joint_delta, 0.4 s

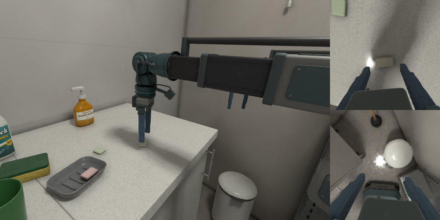R joints -14 179 163 0 -90 14, 771 14 914, 0 0 -100, 0 -100 0, 80. L joints 42 114 70 0 -90 27, 486 561 914, 0 0 -100, 93 -36 -1, 60. Torso joints 664. Camera -25 605 1187, 92 -20 -33, -19 -98 6

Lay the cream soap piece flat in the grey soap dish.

L502500500502500497500 T498
